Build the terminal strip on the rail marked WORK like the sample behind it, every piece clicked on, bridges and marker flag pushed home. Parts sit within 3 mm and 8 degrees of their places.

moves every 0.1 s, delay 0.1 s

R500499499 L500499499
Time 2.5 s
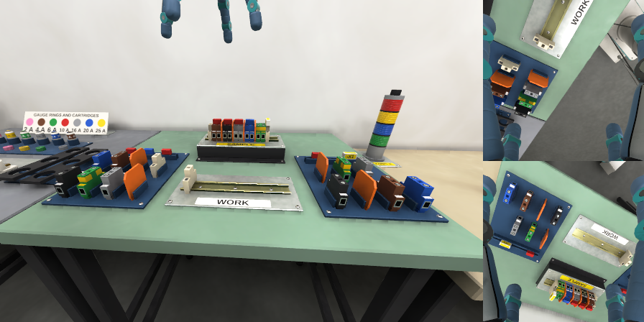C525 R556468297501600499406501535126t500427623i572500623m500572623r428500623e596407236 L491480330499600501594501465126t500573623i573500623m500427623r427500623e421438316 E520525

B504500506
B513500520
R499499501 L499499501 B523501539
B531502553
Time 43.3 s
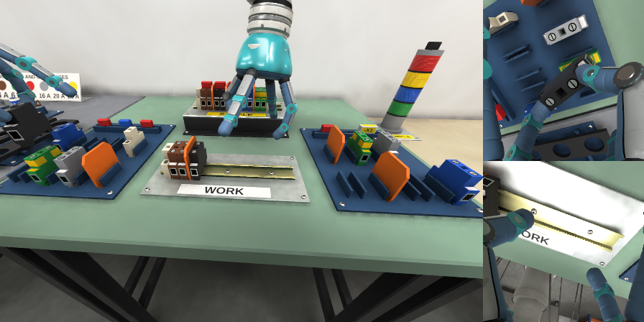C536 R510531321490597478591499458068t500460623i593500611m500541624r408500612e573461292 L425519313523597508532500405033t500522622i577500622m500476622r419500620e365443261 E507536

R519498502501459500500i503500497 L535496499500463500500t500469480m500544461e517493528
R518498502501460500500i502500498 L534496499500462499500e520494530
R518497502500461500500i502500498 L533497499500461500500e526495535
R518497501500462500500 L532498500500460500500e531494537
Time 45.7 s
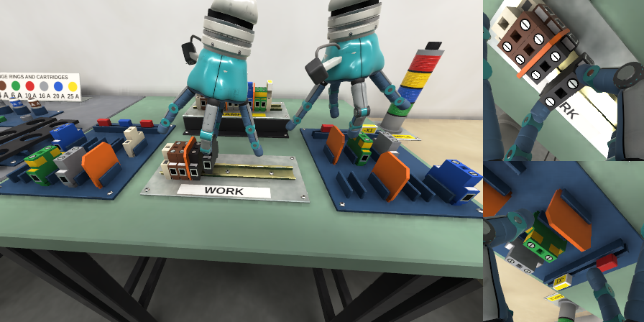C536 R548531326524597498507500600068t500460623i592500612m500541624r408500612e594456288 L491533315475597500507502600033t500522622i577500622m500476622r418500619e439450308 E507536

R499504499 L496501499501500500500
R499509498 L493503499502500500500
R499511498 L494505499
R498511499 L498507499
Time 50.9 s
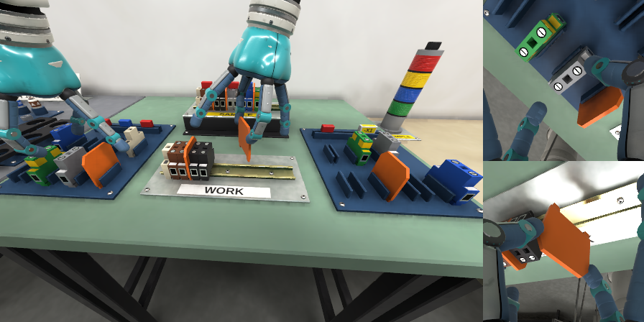C536 R503530317477597495522500403051t500469623i576500622m500534623r424500622e576449290 L435530311476597501507500600050t500532623i594500610m500469623r404500609e388442291 E507536

R481504494500520500500
R483504494500512500500
R485505496
R490504498
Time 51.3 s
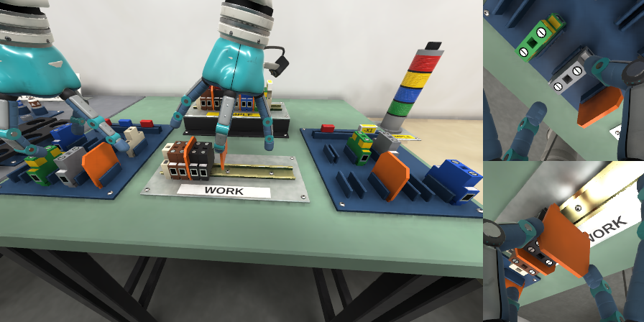C536 R495532315477597502493500400051t500469623i576500622m500534623r424500622e568446289 L435530311476597501507500600050t500532623i594500610m500469623r404500609e388442291 E507536

R495503498
R498501498
hold
hold
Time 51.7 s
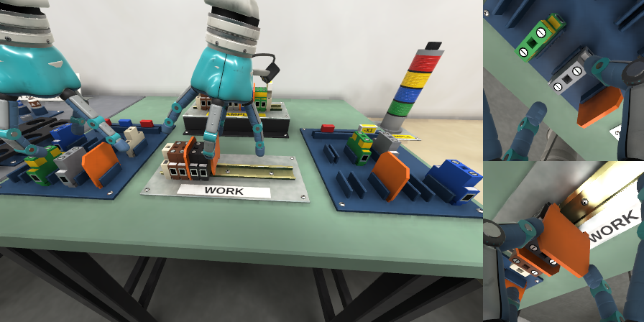C536 R492534314477597502493500400051t500469623i576500622m500534623r424500622e565447290 L435530311476597501507500600050t500532623i594500610m500469623r404500609e388442291 E507536

R497500501499500500500 L500504499e503500502
R495503502 L501510499
R496506502 L501512499
R498507500 L500512499t500496500i502500498m500504500
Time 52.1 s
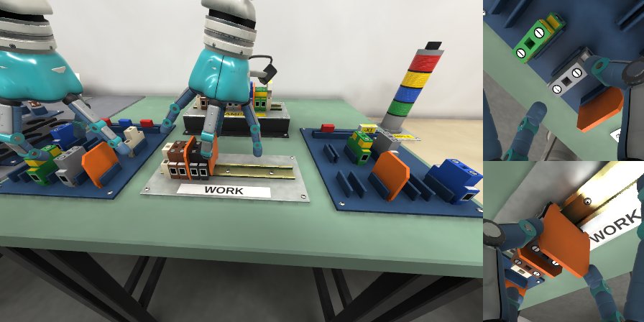C536 R491535315477597501493499400051t500469623i576500622m500534623r424500622e564449290 L435532311476597501507500600050t500532623i594500610m500469623r404500609e389443292 E507536

R499508499 L500510499t500492500m500508500
R500509499 L500506499t500490497i501500499m500514496r501500500
R500509500 Lt500498500i502500498m500502500r500500499
R501512499 Lt500496499m500505499r499500499
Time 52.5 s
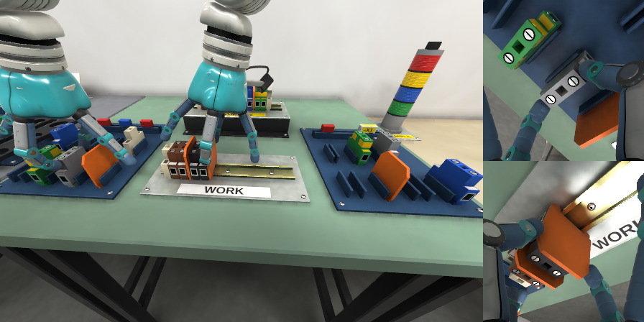C536 R491538315477597501493499400051t500470622i576500622m500534623r424500622e563451290 L435536311476597501507500600038t500525623i594500611m500475623r405500609e390445293 E507536

R501511499i499500500m500461481r501500500 Lt500482492i501500499m500524488r502500502
R501509499t500527487m500460479 Lt500469481i498500501m500540471
R501503499t500528486m500458478 L500495500t500466476i496500503m500544462r505500504
R501497499 L500489500i495500504m500544463r505500504
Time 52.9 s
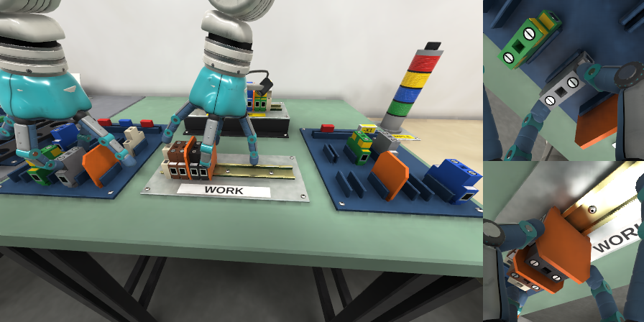C536 R490539315476597501493499400051t500470622i575500622m500535622r425500622e563452291 L435537311476597502507500600034t500523622i592500612m500476622r406500610e390446294 E507536

R501495499m500458477 L500481500i497500503r505500504
R500494499t500529485 L501475500t500468478i498500501r505500504
R500494499 L501472499r506500504
L500472499i497500502r506500504
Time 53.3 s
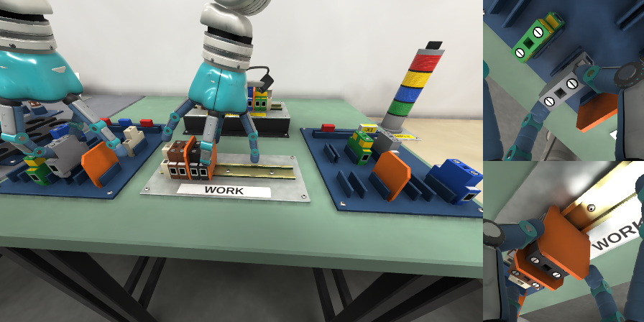C536 R491538315477597501493499400051t500470622i575500622m500535623r425500622e563451290 L435530311476597502507500600033t500522621i586500617m500476622r411500614e388442291 E507536

L500478499i495500503r506500504e497488493
L500484499r506500503e499490495
L500491498
Rt500528486m500458478 L500496498
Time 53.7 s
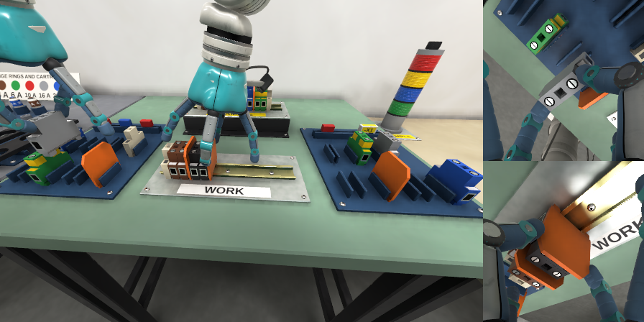C536 R491538315477597501493499400051t500470622i575500622m500535623r425500622e563451290 L435521311476597502507500600033t500522621i582500619m500476622r418500619e387437288 E507536

Li498500501r504500502
hold
Rt500522491m500467486
R500496499t500508498m500488497
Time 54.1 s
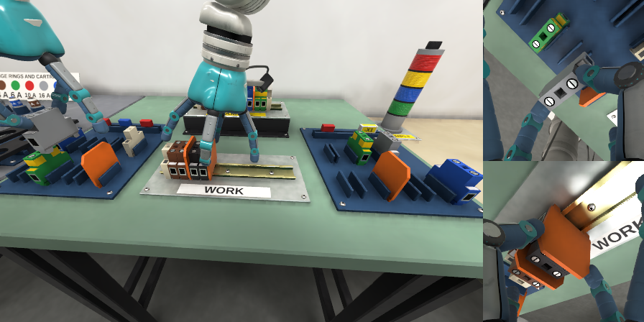C536 R491538315477597501493499400051t500470622i575500622m500535623r425500622e563451290 L435520311476597501507500600033t500522621i579500620m500476622r423500621e387437287 E507536

R501497499t500499500m500501500
Rt500498500m500502500
R500497499t500497500m500503500
R500493498t500496500m500503500
R504488499t500493500i510500495m500504500r490500495 L501498499
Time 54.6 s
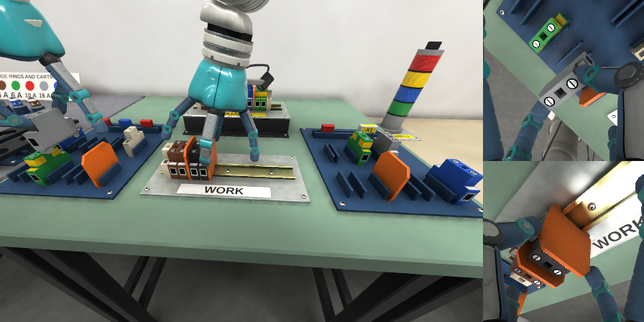C536 R491537315477597501493499400057t500467623i575500622m500538623r425500622e563451290 L435520311476597501507500600033t500522621i579500620m500476622r424500622e387437288 E507536

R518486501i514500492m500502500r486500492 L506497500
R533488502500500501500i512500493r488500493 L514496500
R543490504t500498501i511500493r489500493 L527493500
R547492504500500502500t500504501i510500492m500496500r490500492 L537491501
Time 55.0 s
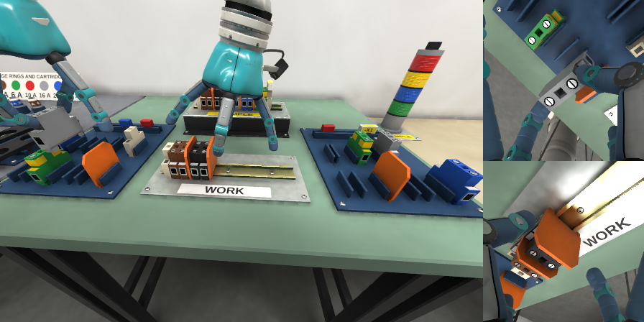C536 R500532316476597501492499400067t500461623i587500615m500541623r413500615e576445289 L439519311476597502507500600033t500522621i579500620m500476622r424500622e392436291 E507536

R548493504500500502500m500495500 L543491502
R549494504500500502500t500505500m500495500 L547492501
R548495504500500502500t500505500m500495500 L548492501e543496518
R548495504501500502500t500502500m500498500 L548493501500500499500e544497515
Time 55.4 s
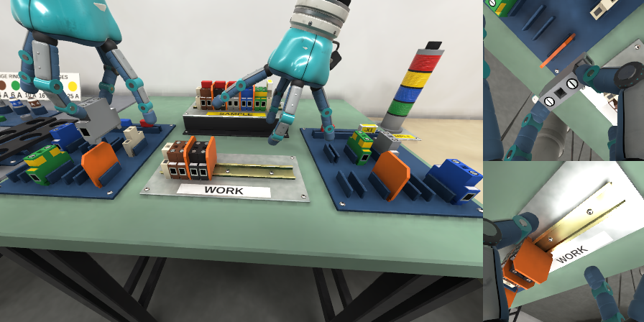C536 R519529318473596501492499400059t500465623i595500609m500537623r405500609e590444286 L456517312475597502507500600033t500522621i579500620m500476622r424500622e404435298 E507536

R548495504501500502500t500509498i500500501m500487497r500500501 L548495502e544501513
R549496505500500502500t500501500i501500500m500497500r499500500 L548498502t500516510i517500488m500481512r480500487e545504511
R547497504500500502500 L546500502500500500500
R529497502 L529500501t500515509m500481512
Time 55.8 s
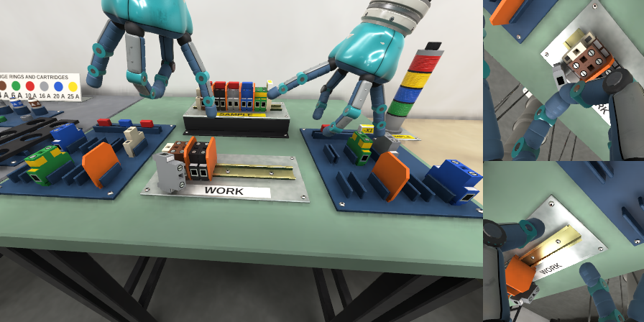C536 R540528320470595502492500400044t500471623i597500608m500529622r403500608e608445279 L477515313476597501507500600000t500506614i582500619m500498611r421500620e424435304 E507536

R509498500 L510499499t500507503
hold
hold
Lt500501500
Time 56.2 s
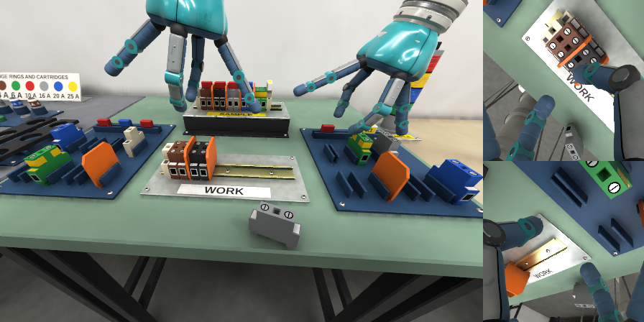C536 R547528321469595502492500400050t500468623i597500608m500531623r403500608e614446276 L484515314476597501507501600028t500521623i596500609m500479623r404500609e431437305 E507536

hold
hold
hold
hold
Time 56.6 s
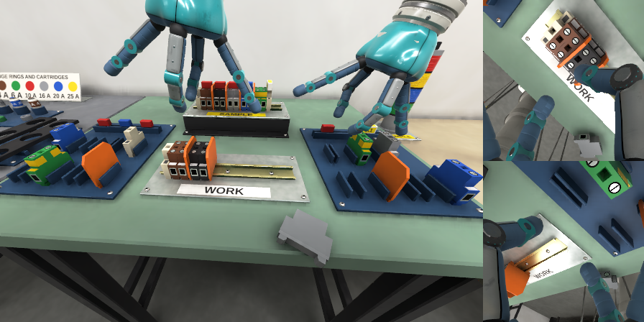C536 R547528321469595502492500400050t500468623i597500608m500531623r403500608e614446276 L484515314476597501507501600029t500521623i596500609m500479623r404500609e431437305 E507536

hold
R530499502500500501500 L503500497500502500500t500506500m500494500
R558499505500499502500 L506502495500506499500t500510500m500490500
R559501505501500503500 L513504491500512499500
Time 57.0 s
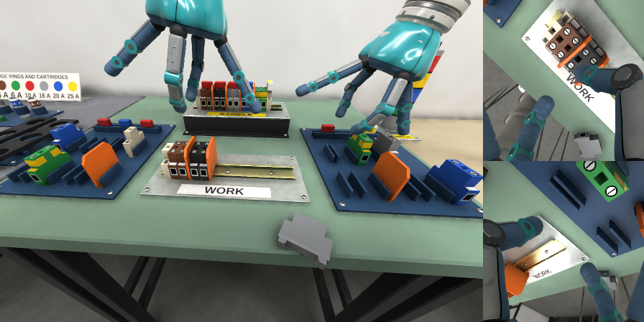C536 R552528322469595502493500400050t500468623i597500608m500532623r403500608e617446274 L485516313476597501508501600031t500522623i596500609m500478623r404500609e432437305 E507536

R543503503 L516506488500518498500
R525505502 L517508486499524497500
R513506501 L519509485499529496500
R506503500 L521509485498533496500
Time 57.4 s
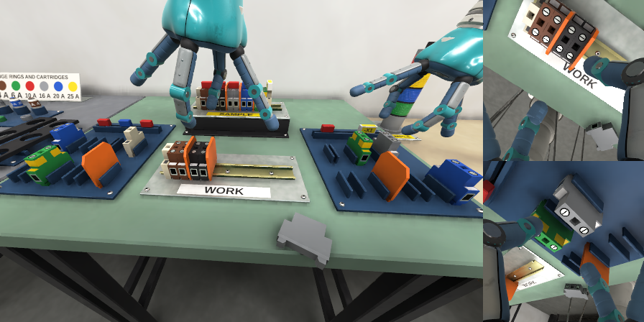C536 R571530324466594503493500400050t500468623i597500608m500532623r403500608e627450266 L491519309480598506534501594049t500531623i596500609m500469623r404500609e436439306 E507536

L520509485498536496500
L520509485497538496500
L520509485496538497500
L520509485496539498500e510510502
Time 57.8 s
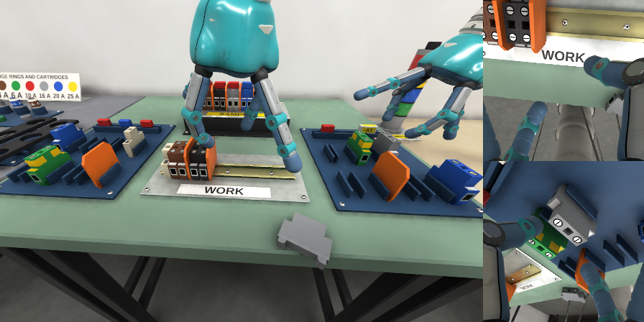C536 R573531324466594503493500400050t500468623i597500608m500532623r403500608e628451266 L500523303490599511577501564049t500531623i596500609m500469623r404500609e440443307 E507536

L520509485496539498500e513510501
L520509486496538498500e513511501
L520510486496537499500
L520510486496535500500
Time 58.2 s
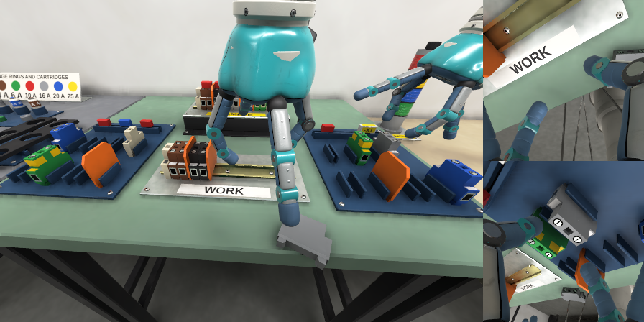C536 R573531324466594503493500400050t500468623i597500608m500532623r403500608e627451266 L509528297498600508599501510049t500531623i596500609m500469623r404500609e445448307 E507536

L520510485496532500500
R500499499 L520510485497528500500
L519511486497524501500
L517511488498515501500
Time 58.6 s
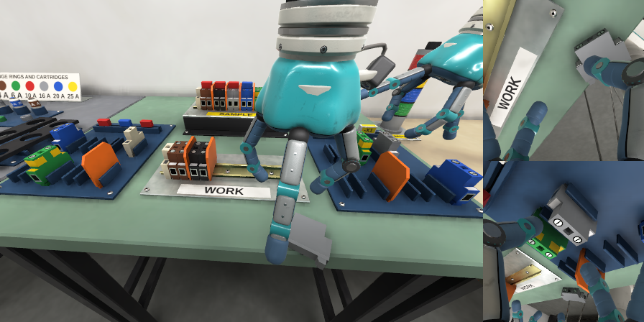C536 R573531324466594503493500400050t500468623i597500608m500532623r403500608e627451266 L518533291500600502593500463049t500531623i596500609m500469623r404500609e453454307 E507536

L514510490500507500500
L510508492
L505505495
L502502498500500500500
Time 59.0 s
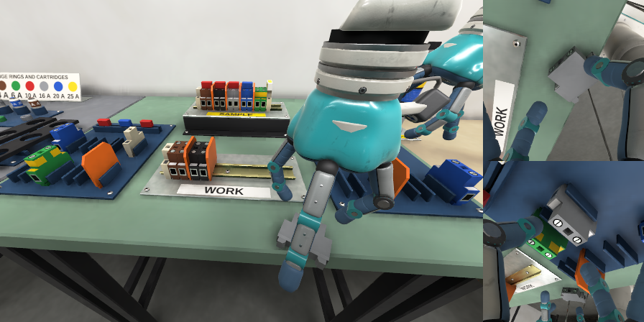C536 R573531324466594503493500400050t500468623i597500608m500532623r403500608e627451266 L525538286499600501586501449049t500531623i596500609m500469623r404500609e460458305 E507536

hold
hold
hold
L499507500
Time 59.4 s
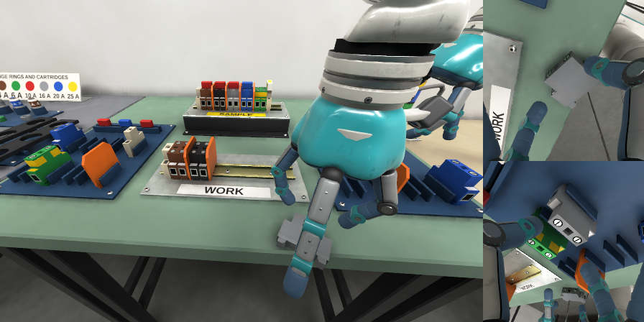C536 R573531324466594503493500400050t500468623i597500608m500532623r403500608e627451266 L525539286499600500586501449049t500531623i596500609m500469623r404500609e461459305 E507536

L498516501
L498517501
L500513500
L500509499
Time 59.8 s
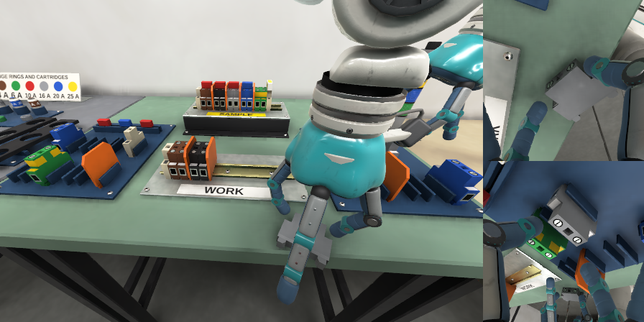C536 R573531324466594503493500400050t500468623i597500608m500532623r403500608e627451266 L525545287499600500586501449049t500531623i596500609m500469623r404500609e461463305 E507536

L500506499
hold
hold
Lt500496500m500504500
Lm500505500
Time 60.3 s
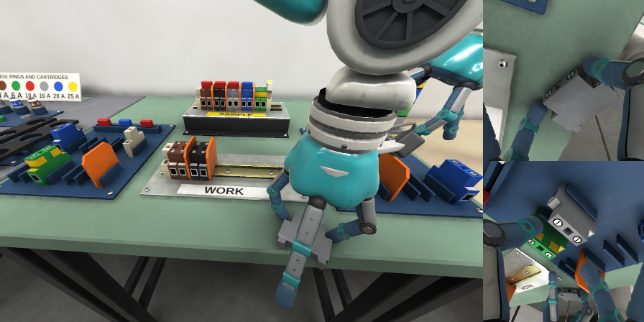C536 R573531324466594503493500400050t500468623i597500608m500532623r403500608e627451266 L525547287499600500586501449049t500531623i596500609m500469623r404500609e462465305 E507536

Lt500496500m500505500
Lt500496500m500505500
Lt500491497i499500501m500513495r501500500
Lt500480491i497500503m500528486r503500502
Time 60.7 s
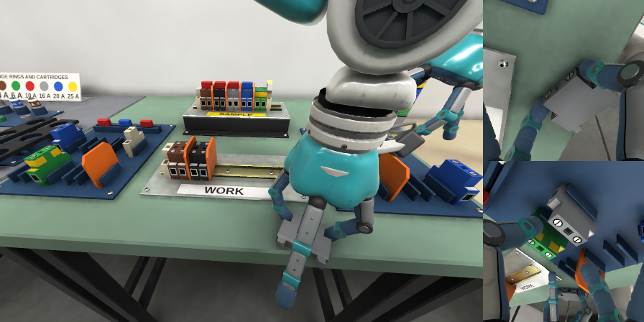C536 R573531324466594503493500400050t500468623i597500608m500532623r403500608e627451266 L525547287499600500586501449039t500526623i596500609m500474623r404500609e462465305 E507536

Lt500479490i495500504m500530484r505500504
Lt500481491i494500505m500527486r505500504
Li495500504m500525487r505500504
Lt500483492i495500504m500524488r505500504
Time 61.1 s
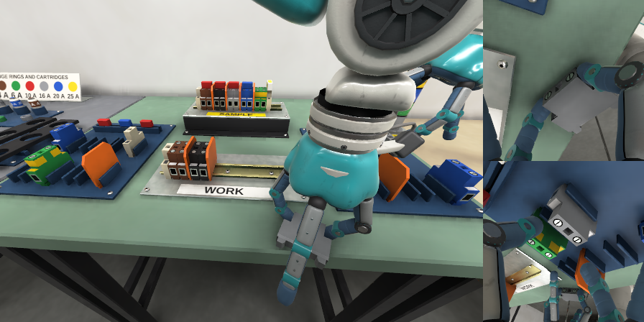C536 R573531324466594503493500400050t500468623i597500608m500532623r403500608e627451266 L525548287499600500586501449034t500524622i591500613m500477622r409500613e462465305 E507536

Li495500504m500523489r506500504
L500496499t500484493i495500503r506500504
L499493499i497500502m500522490r506500504
L499489499r506500503
